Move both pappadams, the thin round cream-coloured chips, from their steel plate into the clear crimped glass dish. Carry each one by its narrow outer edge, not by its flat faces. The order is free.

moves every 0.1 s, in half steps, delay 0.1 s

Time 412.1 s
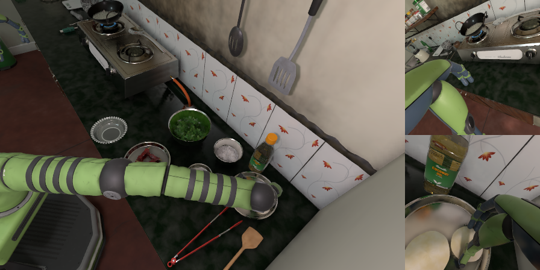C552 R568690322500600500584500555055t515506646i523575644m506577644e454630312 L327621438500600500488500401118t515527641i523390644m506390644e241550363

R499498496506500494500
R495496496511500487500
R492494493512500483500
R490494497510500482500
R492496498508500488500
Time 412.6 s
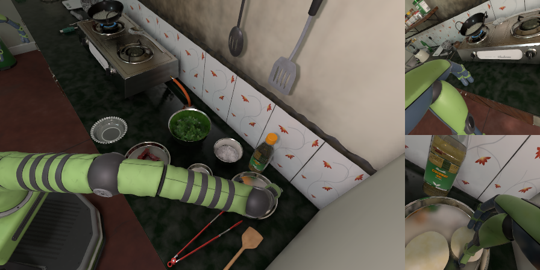C552 R568690322509599506583489554055t515507646i523575644m506577644e451618309 L327621438500600500488500401118t515527641i523390644m506390644e241550363

hold
hold
Rt501502500
hold
R498498499501500498500i500499500
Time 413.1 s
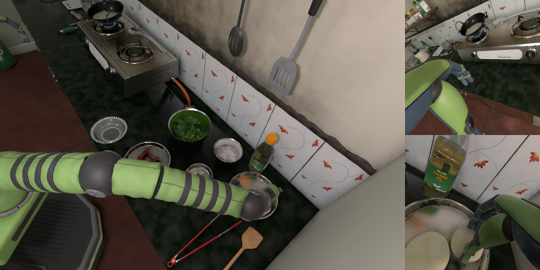C552 R568689322511599508583487554055t515507646i523575644m506577644e450615307 L327621438500600500488500401118t515527641i523390644m506390644e241550363

R496496499505500491500
R493492496510500482500
R489492494516500476500
R489492494518504472500i500500499
R492492498517506474500t500501501
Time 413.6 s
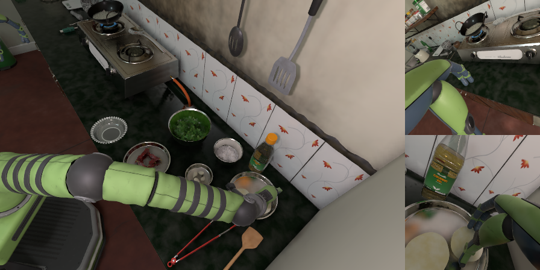C552 R567688321522597514581474553055t515507646i523575644m506577644e448610302 L327621438500600500488500401118t515527641i523390644m506390644e241550363

R496492499514508475500
R498494499509506484500t500501500
R498496499
hold
R499498502503500499500i500500501
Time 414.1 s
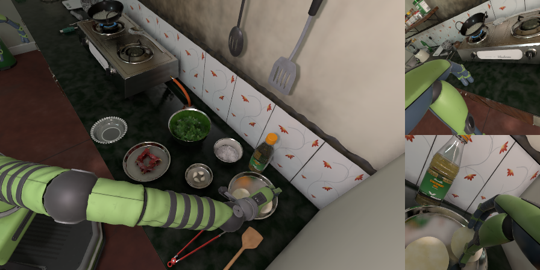C552 R568687322535592520579460547055t515507646i523575643m506577644e443607291 L327621438500600500489500401118t515527641i523390644m506390644e241550363

hold
Rt500502500i500499500m500499500
Ri500498500m500498500
R501498503501504498500
R504496506501510496500
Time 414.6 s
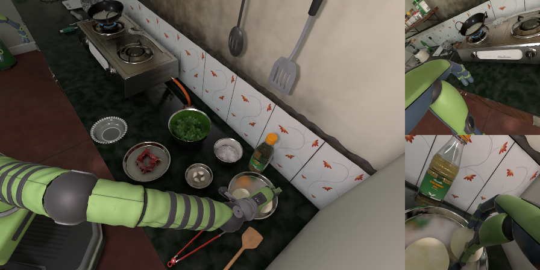C552 R568687322535591520579459546052t515509646i523575644m506576644e443607290 L327621438500600500488500401118t515527641i523390644m506390644e241550363

R507498511501518496500
R510498516502522494500
R511502518502522494500
R509504518504520495500
R508500515504520495500e498586423
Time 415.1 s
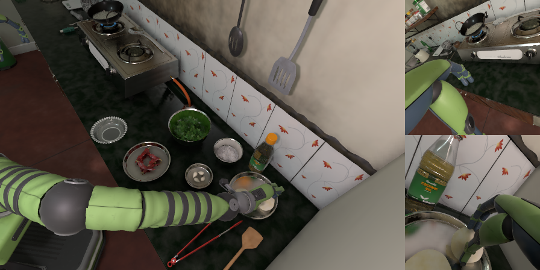C552 R571687325542590516583456533051t513509646i523574644m506576644e442611283 L327621438500600500488500401118t515527641i523390644m506390644e241550363

R513498513502524494500e499610426
R519496513503528490500e504610449
R523496514503530490500e509596478
R523496514502530488500
R520496515501526490500
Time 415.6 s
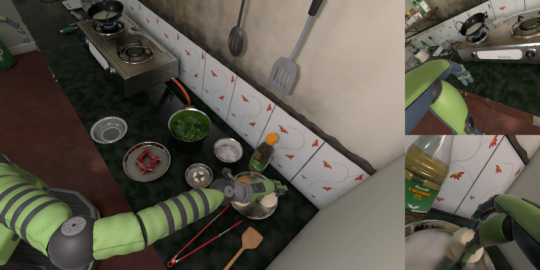C552 R575686328548587508586451514051t514509646i523574644m506576644e443631274 L327621438500600500488500401118t515527641i523390644m506390644e241550363

R517498512501522490500
R513496511500516494500
R510498508500512494500t501502501i500498500m500498500
R506498506501508496500
R501500503501504498500
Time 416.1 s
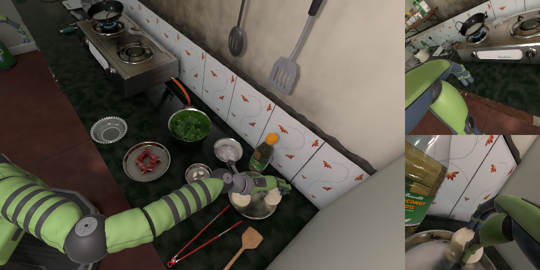C552 R578686330553585502585447503050t515509646i523573644m506575644e446637277 L327621438500600500488500401118t515527641i523390644m506390644e241550363

R500498500
hold
Rt500502500
hold
R500500500501500498500
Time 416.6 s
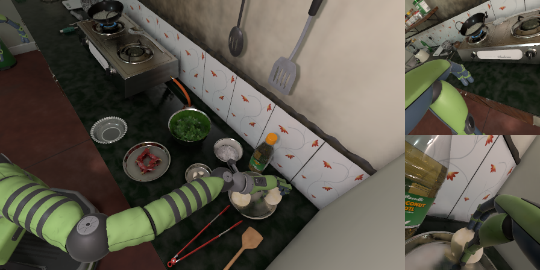C552 R578686330553585501585447502050t514509646i523573644m506575644e446637278 L327621438500600500489500401118t515527641i523390644m506390644e241550363

R504498501499502496500
R506498500500502494500
R508498501500502494500
R508498501500502494500
R508498501500502494500
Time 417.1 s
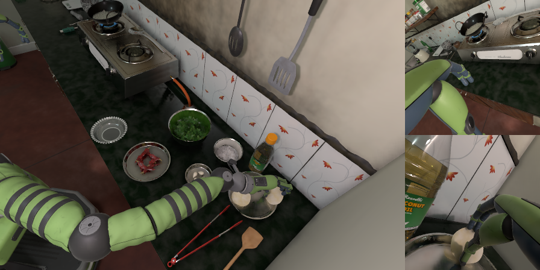C552 R580686330556583500583444501050t514509646i523573644m506575644e447639279 L327621438500600500488500401118t515527641i523390644m506390644e241550363

hold
hold
hold
hold
R502498501502502494500
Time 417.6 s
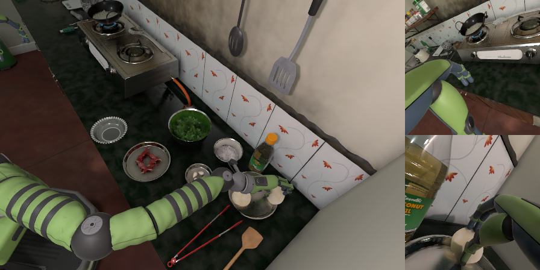C552 R581686330557582500582443501050t514509646i523573644m506575644e447640279 L327621438500600500488500401118t515527641i523390644m506390644e241550363

R504498501501504492500
R504498501501502498500e506512508
R504496499499502508500e504494514
R505494497501500517500
R507494498501500523500
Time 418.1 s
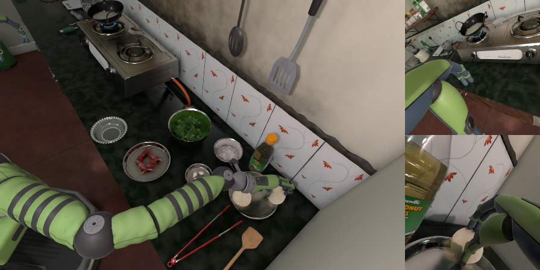C552 R582686330555584499584445499050t514509646i523573644m506575644e448640281 L327621438500600500488500401118t515527641i523390644m506390644e241550363

R507492498500500525500
R508492501500500527500
R508492501500500527500m500498499
R508492501500500525500
R507494498501500523500
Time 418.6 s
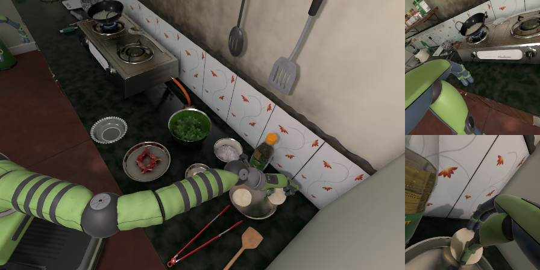C552 R583686330538593499593462499048t515510646i523572644m506574644e450634290 L327621438500600500488500401118t515527641i523390644m506390644e241550363

R504494499501500521500m500499500
R502496501499500515500t500499500
R497496501500500506500
Rt500498500
hold
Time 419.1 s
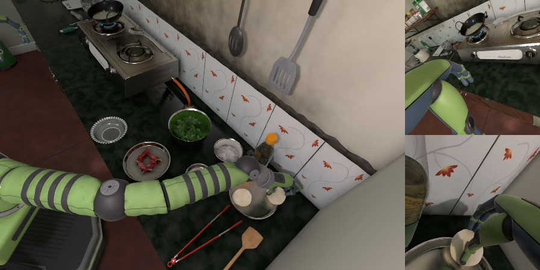C552 R583685331526597500597474499048t514510646i523572644m506573644e453635299 L327621438500600500488500401118t515527641i523390644m506390644e241550363

hold
hold
hold
R496498499t500496499i500505500m500504500
R494498500t501491498i500509500m500509500
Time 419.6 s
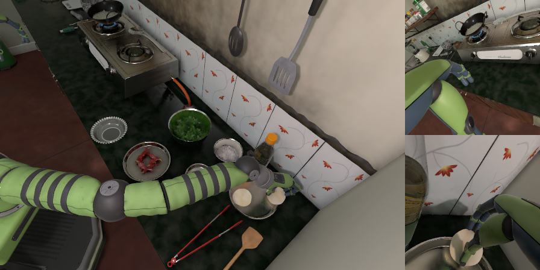C552 R583685331526597500597474499050t514508646i523573644m506574644e453635299 L327621438500600500488500401118t515527641i523390644m506390644e241550363

R492500499m500508500
R492500499i500505500
R492500498
R492500499
hold
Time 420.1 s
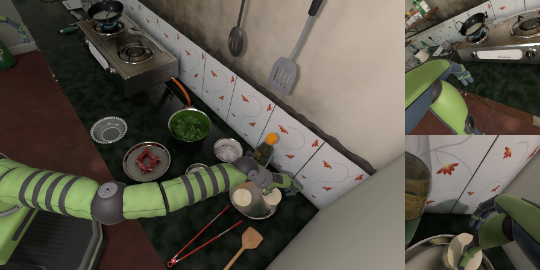C552 R582686331526597500597474499065t515501645i523581644m506582644e453635297 L327621438500600500488500401118t515527641i523390644m506390644e241550363

hold
hold
R490494497t500497499i500502500m500502500
R483494494t500491498i500508500m500508500
R477492494
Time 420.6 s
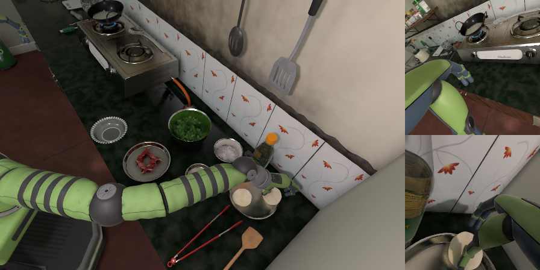C552 R581686330526597500597474499070t516499645i523584644m506584644e452633295 L327621438500600500488500401118t515527641i523390644m506390644e241550363

R476494496
R477498499
R479502499
R485502499
R492502499501500503500
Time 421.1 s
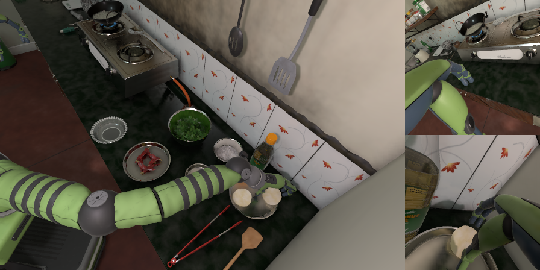C552 R576686330526596500596474499081t515493644i523589644m506589644e450630289 L327621438500600500488500401118t515527641i523390644m506390644e241550363

R496502499501500504500
R496504499500500506500
R498502499
R500502500501500504500
R500500500501500504500
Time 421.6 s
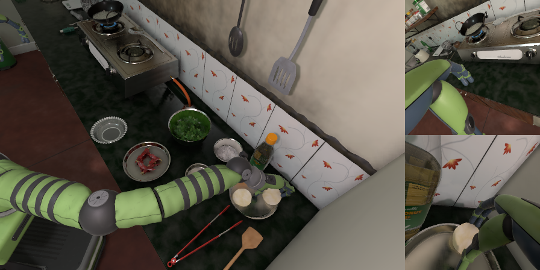C552 R576687330523597500597477499081t515493644i523589644m506589644e450631290 L327621438500600500488500401118t515527641i523390644m506390644e241550363

R500502500500500506500
R501500498500500506500
R501500498
R500498500499500502500
R498498499499500502500
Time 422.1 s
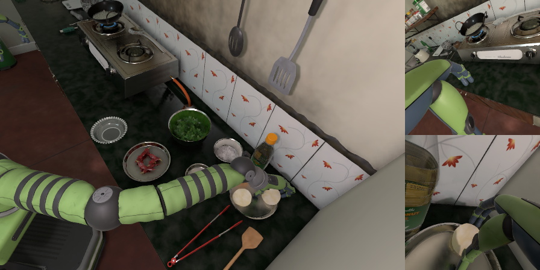C552 R576688330519598500598481499081t515493644i523589644m506589644e451633294 L327621438500600500488500401118t515527641i523390644m506390644e241550363

hold
hold
hold
R503494499499500496500t500505501i500495500m500495500
R507490498501500492500
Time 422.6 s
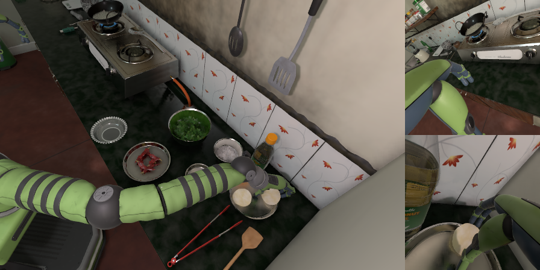C552 R576688330518598500598482499081t515493644i523589644m506589644e452633294 L327621438500600500488500401118t515527641i523390644m506390644e241550363

R507488498501500484500t499505501i500495500m500495500
R503486497501500479500t499500500i500499500m500499500
R494490498500500481500t500507502i499495500m500497500
R488494498499500485500t500502500i500498500
Rt500506501i500496499
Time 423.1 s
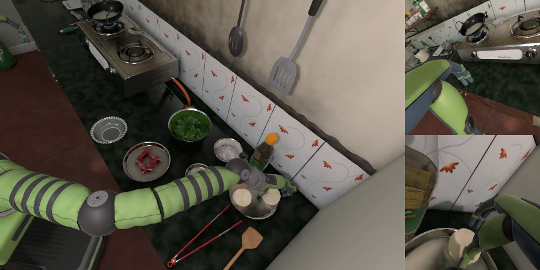C552 R578686330531595500595469499065t515502646i523581644m506582644e449630288 L327621438500600500488500401118t515527641i523390644m506390644e241550363

R494500498t500515502i499490498m500494499
Rt500499500i500499500m500499500
R498500499i500503501
hold
hold
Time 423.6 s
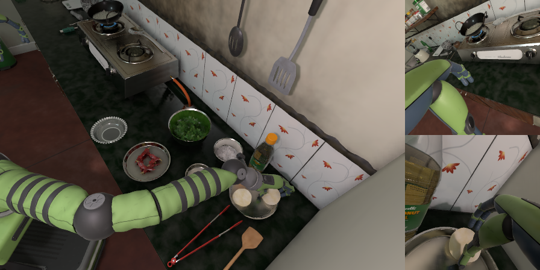C552 R578686330533595499595467499064t515502646i523580644m506581644e449629287 L327621438500600500488500401118t515527641i523390644m506390644e241550363

hold
hold
R498500499
R498502499501500503500
R498506499
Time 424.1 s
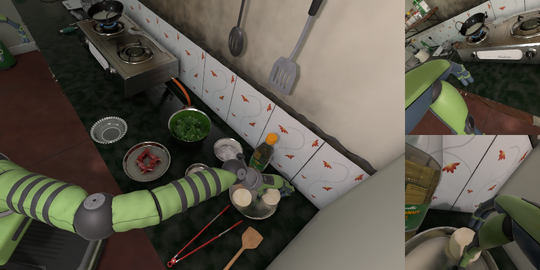C552 R577687330533595499595467499065t515501645i523581644m506581644e449629288 L327621438500600500488500401118t515527641i523390644m506390644e241550363

R498504499
R498502499
R498496499
hold
hold
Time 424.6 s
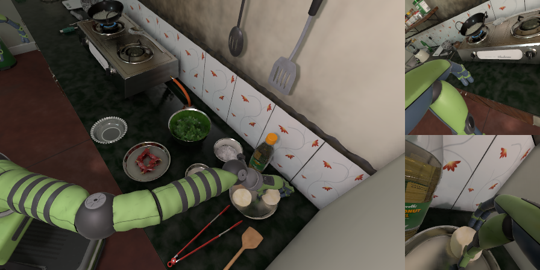C552 R577687330531595500595469499065t515501645i523581644m506581644e449630288 L327621438500600500488500401118t515527641i523390644m506390644e241550363

Rt500499499
hold
hold
R501500498t500502500i500498500m500498500
R504500499t500505501i500495500m500495500
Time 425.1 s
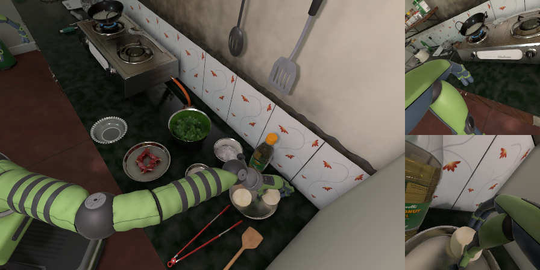C552 R578687330531595500595469499063t515502645i523580644m506580644e449630288 L327621438500600500488500401118t515527641i523390644m506390644e241550363

Rt500505501m500495500
R501498498t500501500i500499500m500499500
Rt500504501i500498500m500499500
hold
hold
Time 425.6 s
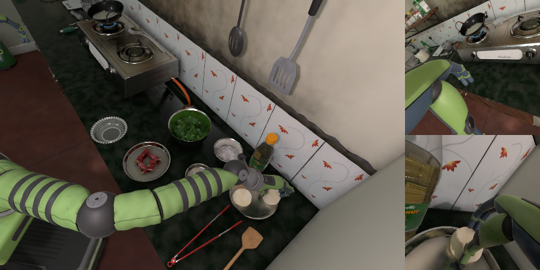C552 R578688330531595500595469499055t515506646i523575644m506577644e450631289 L327621438500600500488500401118t515527641i523390644m506390644e241550363

hold
Rt500503500
hold
hold
hold
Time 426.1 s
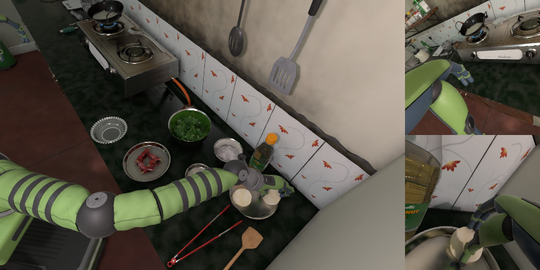C552 R578688330531595500595469499053t515508646i523575644m506577644e450631289 L327621438500600500488500401118t515527641i523390644m506390644e241550363

Rt500503501i500498500m500497500
hold
hold
R498498499499502496500t500502500
R496496499500502487500
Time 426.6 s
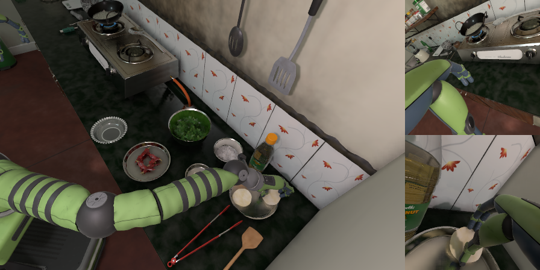C552 R578688330532595500595468499052t515508646i523574644m506576644e450630289 L327621438500600500488500401118t515527641i523390644m506390644e241550363

R496496499500500481500
R496496499501500479500t500501500
R500496500500500481500m500499499
R504496499499500483500i500500499
R506498500500500487500
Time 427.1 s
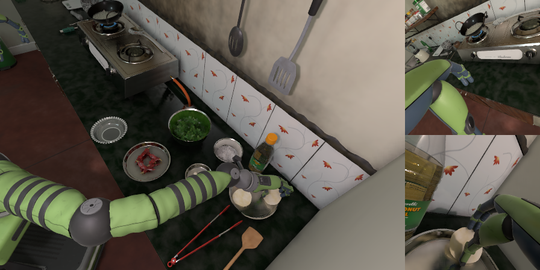C552 R579687330545589499589455499051t515508646i523573644m506575644e448630284 L327621438500600500488500401118t515527641i523390644m506390644e241550363

R509498499m500499500
R509498499501500498500
R506498500501500503500
R502498501t500499500i500500501
R500498500499500502500
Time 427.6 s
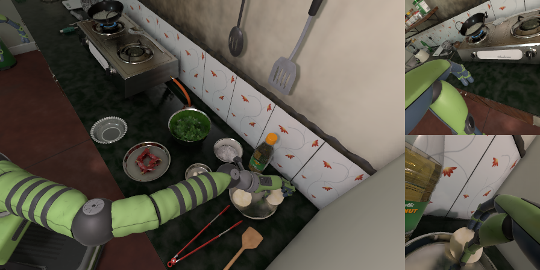C552 R581686330546589499589454498051t515509646i523574643m506575644e448631285 L327621438500600500488500401118t515527641i523390644m506390644e241550363

hold
hold
Rt500501500
hold
R501498498501500504500
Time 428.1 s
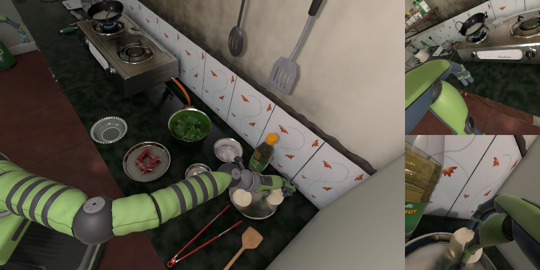C552 R581686330546589499589454499051t515508646i523574644m506575644e449631286 L327621438500600500488500401118t515527641i523390644m506390644e241550363

R503498499501500511500
R506496500500500519500
R506494500501500523500
R506492500500500525500
R507492498500500525500
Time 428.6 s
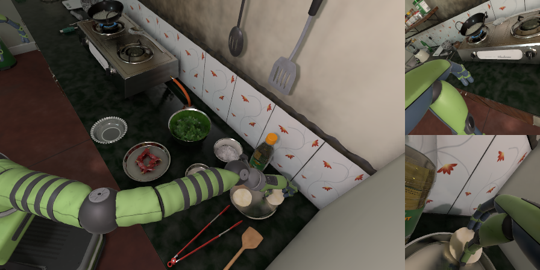C552 R582686330534594499594466498051t515509646i523574644m506575644e450630291 L327621438500600500488500401118t515527641i523390644m506390644e241550363

R509494499500500525500
R506496500501500523500
R504496501501498517500
R500498500500498513500
hold
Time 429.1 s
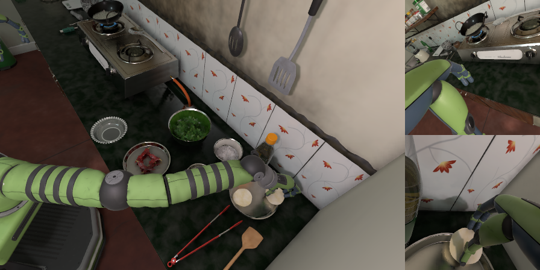C552 R583686330516599500599484499050t515509646i523574644m506574644e455636309 L327621438500600500488500401118t515527641i523390644m506390644e241550363

hold
hold
hold
R494500498t500499500i500501500
R492500498t500496500i500504500m500503500
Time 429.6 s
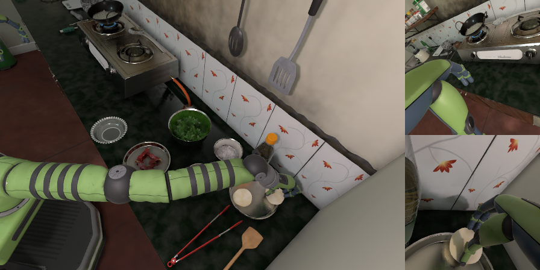C552 R583686330515599500599485499050t515509646i523574644m506574644e455637311 L327621438500600500488500401118t515527641i523390644m506390644e241550363

R490500497t500492499i500507500m500506500
R490500499t500492499i500507500m500507500
R490500499t500494499m500506500
R492498499m500503500
Rt500499500m500501500
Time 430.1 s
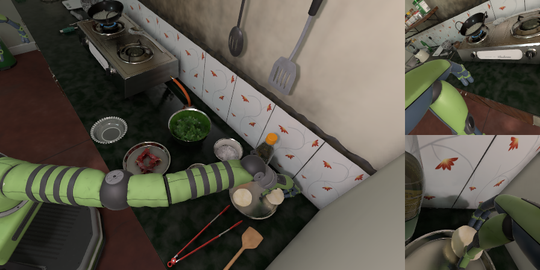C552 R581687330515599500599485499067t515500645i523582644m506582644e454635306 L327621438500600500488500401118t515527641i523390644m506390644e241550363

Rm500499500
hold
hold
hold
R494498498t501494499i500506500m500506500
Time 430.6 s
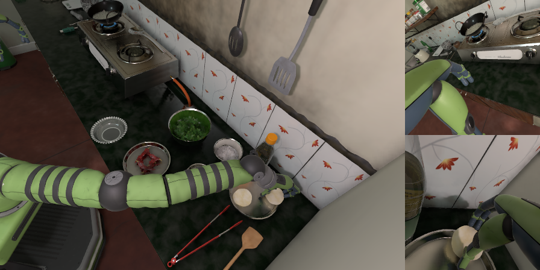C552 R581687330515599500599485499067t515499645i523582644m506582644e454635306 L327621438500600500488500401118t515527641i523390644m506390644e241550363

R490498499i500507500m500507500
R488500498t500495499
R486500498t500498499
R490502499
R492502498
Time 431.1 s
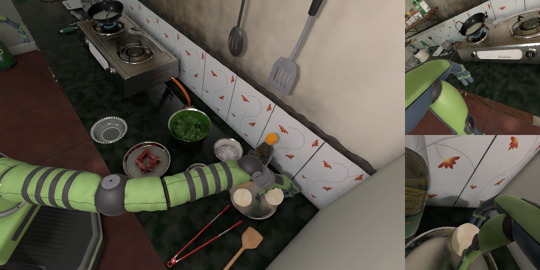C552 R579687330515599500599485499080t515493644i523588644m506588644e453633301 L327621438500600500488500401118t515527641i523390644m506390644e241550363

R496504499501500498500
hold
R498502499
hold
R498502499
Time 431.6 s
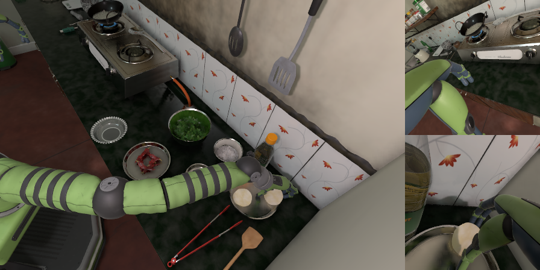C552 R579688330516599500599484499080t515493644i523588644m506588644e453634300 L327621438500600500488500401118t515527641i523390644m506390644e241550363

hold
R496498499
hold
hold
R501492498500500494500t500503501i500497500m500497500
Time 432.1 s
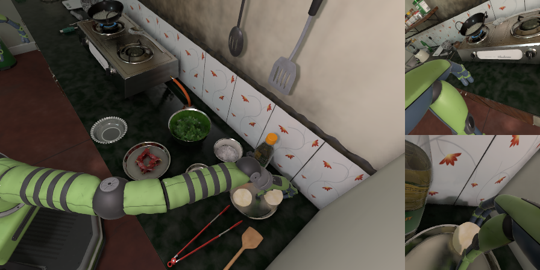C552 R579689330516599500599484499080t515493644i523588644m506588644e453634300 L327621438500600500488500401118t515527641i523390644m506390644e241550363

R504490499500502487500t500505501i500495500m500495500
R505486497498502480500m500495500
R501486498500500475500t500504501i500495500m500495500
R492486498500500473500t500503501i500497500m500499500
R484492497500500475500t500512503i500492499m500496500
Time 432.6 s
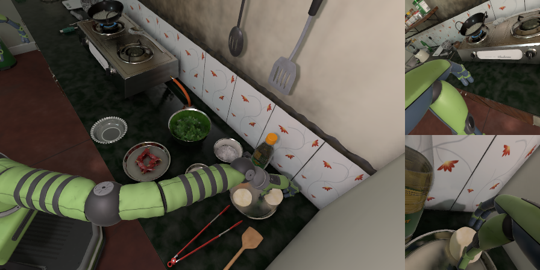C552 R581686329529596499596471498069t515499645i523582644m506582644e452630295 L327621438500600500488500401118t515527641i523390644m506390644e241550363

R485496499t500502500i500498500m500499500
R492502499t500508501i500494499m500495499
R498504499t500495498i500503500m500501500
Rm500501500
R500500500
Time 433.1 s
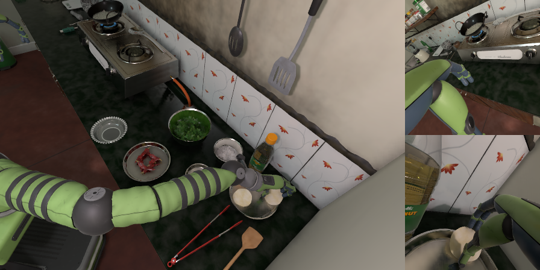C552 R579687330537593499593463499060t515504646i523578643m506580643e449626289 L327621438500600500488500401118t515527641i523390644m506390644e241550363

hold
hold
hold
R499500497t500504500i500495500m500495500
R501500498
